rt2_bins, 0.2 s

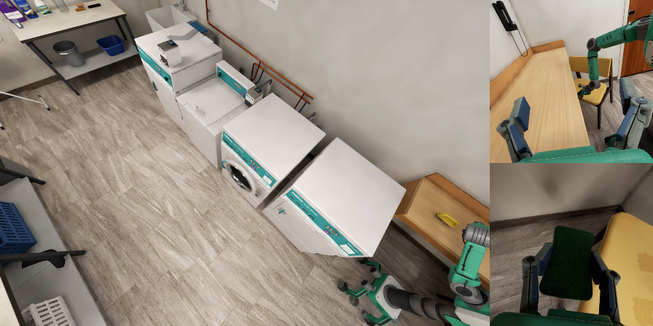R 478 -387 645, 72 -26 -64, -34 -94 0, 53. L 441 186 1180, 3 -99 -15, -100 -3 2, 116. Base. Camera -1035 1424 2276, 34 28 -90, 79 -61 11

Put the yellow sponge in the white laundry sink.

0 129 129 129 128 128 128 141 128 128 128 128 128 128 0 128 128 128
